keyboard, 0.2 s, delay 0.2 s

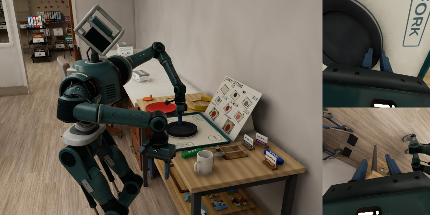R -15 610 938, 0 100 0, -89 0 45, 50. L 106 738 1703, 0 100 -8, 0 8 100, 20. Base. Camera 1562, 0 35 94, 100 1 0

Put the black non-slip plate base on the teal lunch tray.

L> z16
